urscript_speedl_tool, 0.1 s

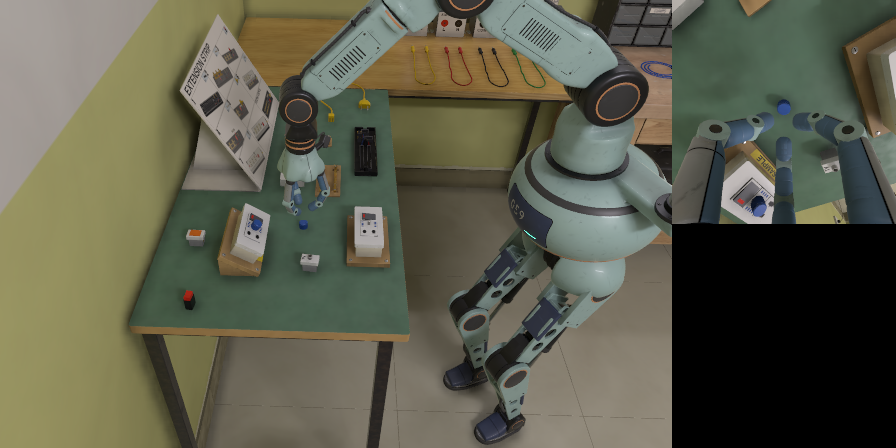R -60 763 920, 1 100 0, 48 0 -88, 23, tips 0 -21 146, 17 10 145, -17 9 145. Base. Camera 1628, 1 66 75, 100 -2 0

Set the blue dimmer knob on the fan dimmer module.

speedl(in_tool([0.000, 0.000, 0.000, 0.00, 0.00, 0.00]), a=5)
rq_move(203)
set_thumb([0.000, 0.000, 0.000])
set_index([0.000, 0.000, 0.000])
set_middle([0.000, 0.000, 0.000])
set_base([0.000, 0.000, 0.00])
